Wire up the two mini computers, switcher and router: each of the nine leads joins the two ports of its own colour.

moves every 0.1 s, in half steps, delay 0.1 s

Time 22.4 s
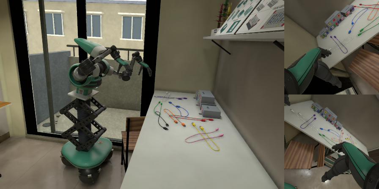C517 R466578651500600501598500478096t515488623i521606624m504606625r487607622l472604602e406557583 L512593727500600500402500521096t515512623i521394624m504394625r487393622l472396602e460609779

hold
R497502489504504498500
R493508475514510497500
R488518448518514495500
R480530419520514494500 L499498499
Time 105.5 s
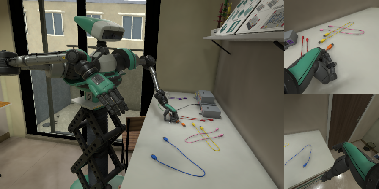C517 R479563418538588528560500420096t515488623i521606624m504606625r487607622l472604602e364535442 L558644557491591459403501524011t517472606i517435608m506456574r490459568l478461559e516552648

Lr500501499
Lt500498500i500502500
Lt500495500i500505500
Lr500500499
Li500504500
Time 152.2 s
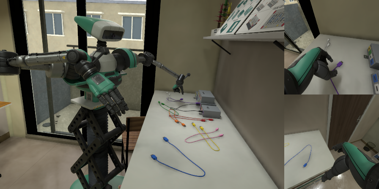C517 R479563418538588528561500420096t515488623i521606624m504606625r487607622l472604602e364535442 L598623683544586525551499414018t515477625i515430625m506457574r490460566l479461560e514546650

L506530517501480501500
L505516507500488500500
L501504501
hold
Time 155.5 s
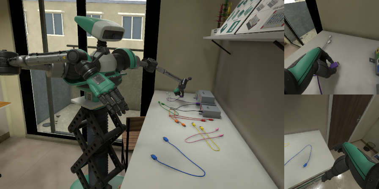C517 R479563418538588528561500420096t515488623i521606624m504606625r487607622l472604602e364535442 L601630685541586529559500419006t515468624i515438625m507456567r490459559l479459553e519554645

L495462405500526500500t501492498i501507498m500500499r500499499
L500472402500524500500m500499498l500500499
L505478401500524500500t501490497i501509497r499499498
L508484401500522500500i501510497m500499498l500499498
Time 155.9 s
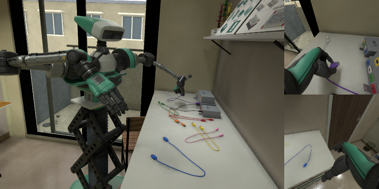C517 R479563418538588528561500420096t515488623i521606624m504606625r487607622l472604602e364535442 L599622665546586522542500409006t515468624i516438625m507456565r490458558l479459553e514545649

L509490399500522500500
L513494398499520499500t501493498i501507498r500499499
L515498399499520499500t501496499i500505499m500501500r500500501l500500501
L516502400500522500500i501505499m500501502l501501502
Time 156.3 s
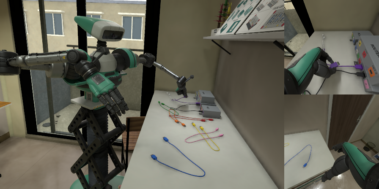C517 R479563418538588528561500420096t515488623i521606624m504606625r487607622l472604602e364535442 L601619643549586514527500404006t515468624i515439625m507455564r490457556l478458551e516547648

L517508402500522500500r500501502
L520512402500522500500m500500502e531530469
L523514404499522499500e534528463
L528520406500524497500m500500502r500500501l500500501e528534464
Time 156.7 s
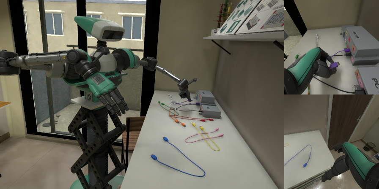C517 R479563418538588528561500420096t515488623i521606624m504606625r487607622l472604602e364535442 L605621621551586506511500401006t515468624i516438626m507456565r490458558l479459553e522554643

L526530410500526500500t502496499i500505498
L530540421500530500500r500500501
L533542435500530497500
L528542458500524497500t501493499i501507499
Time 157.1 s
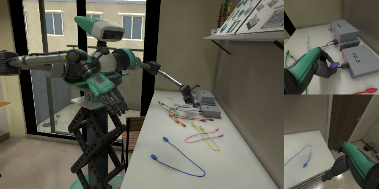C517 R479563418538588528561500420096t515488623i521606624m504606625r487607622l472604602e364535442 L611627601551586496492500400006t516468624i515438625m507456567r490458559l478459554e528562634

L519534479499518499500t501492498i501508498m500500498r500500499l501500499
L508518494499512499500t501491498i501509498m500500497r500499498l500500498
Lt501493498i501507498r500499497l500499498
L499500501500500500500t501497499i500504499m500500499r500500499l500500499
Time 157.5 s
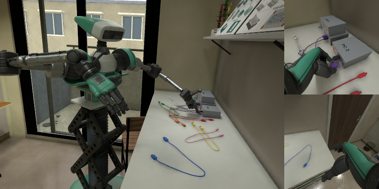C517 R479563418538588528561500420096t515488623i521606624m504606625r487607622l472604602e364535442 L615634594551585488477500403005t516467624i515438625m507456565r490458559l478459553e529566631

L500500500m500500502r500501501l501500501
Lr500501502l501501502
Lm500500502r500500502
hold
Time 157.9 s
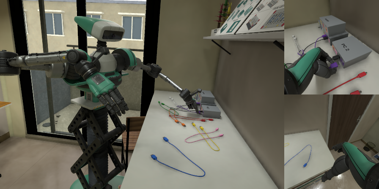C517 R479563418538588528561500420096t515488623i521606624m504606625r487607622l472604602e364535442 L615634594551585488477500403006t516468624i515438625m507456566r490459559l479460554e529566631

L506498500
L515498498500498503500
L518498498500498506500
L513500498
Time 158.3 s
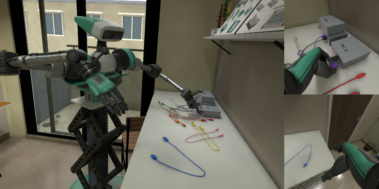C517 R479563418538588528561500420096t515488623i521606624m504606625r487607622l472604602e364535442 L618634594550586489478500402006t516468624i515438625m507456567r490458560l479460554e530566630

L508500497
L507500498
L506498500
L506498500
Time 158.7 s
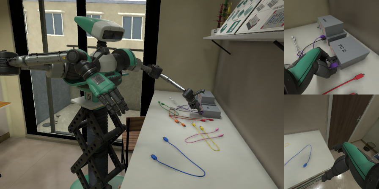C517 R479563418538588528561500420096t515488623i521606624m504606625r487607622l472604602e364535442 L619634594549587489478500402006t515468624i515438625m507456567r490458560l479460554e531567628

L506500500t502495499m500500501l500500501
Lt502494499i501506498
Lm499500500l500500499
Lt502493498i501507498m500500498r500500499
